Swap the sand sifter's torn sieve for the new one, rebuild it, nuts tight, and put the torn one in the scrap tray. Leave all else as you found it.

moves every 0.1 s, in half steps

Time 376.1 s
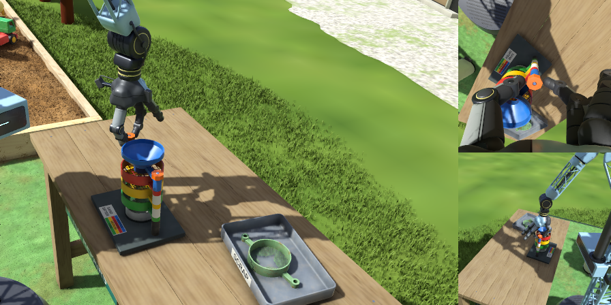C531 R449666535500600500528500596034t500470676i530623658m500527678r470623659e407502482

R500500500499430502500t500505500m500495500
R500500500500482500500t500502500m500499500
R500500500500536500500t500504499i500499501m500492498r500499501
R498500499500578500500t500510496i500495504m500482493r500496503
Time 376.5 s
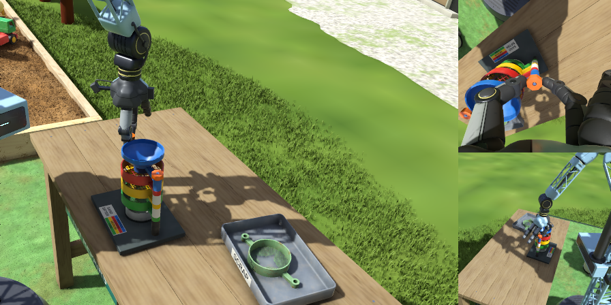C531 R449666535500600500509500600028t500473676i530625657m500524678r470624657e409504479

R500500500501600498500t500517493i500492506m500472488r500492507
R500498500501606498500t500517493i500492506m500472488r500492506
R498498499500606500500t500518494i500492506r500492506
R500498500500604500500i500492506r500492506
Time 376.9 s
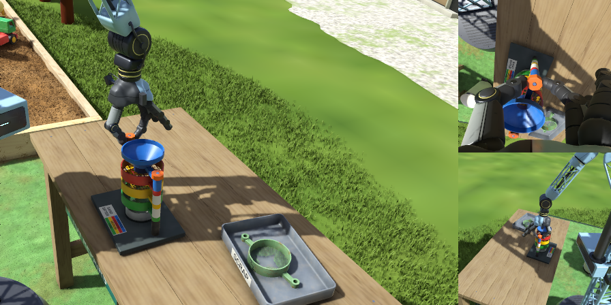C531 R449666535500600500569500572024t500475675i530617663m500522677r470617664e404501488

R500496500500604500500t500511497i500496502m500483494r500498502
R500496500500604500500t500502499i500503498m500497499r500503498
R500498500500588500500t500499500i500506496m500501500r500505496
R500498500498542499500
